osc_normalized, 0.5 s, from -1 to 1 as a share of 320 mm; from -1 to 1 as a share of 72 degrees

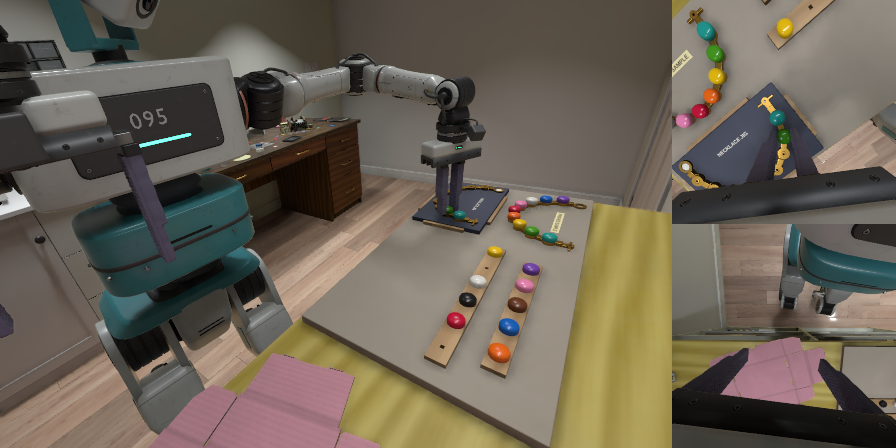R 305 -139 1053, 0 0 -100, 0 100 0, 128. L 327 532 871, 0 0 -100, -38 -92 0, 24. Base. Camera 665 -126 1221, -67 58 -47, 69 71 -10

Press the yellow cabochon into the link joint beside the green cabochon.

[0.000, 0.000, 0.000, 0.000, 0.000, 0.000, -1.00, 0.000, 0.000, 0.006, 0.000, 0.000, 0.000, 0.40, 0.000, 0.000, 0.000]
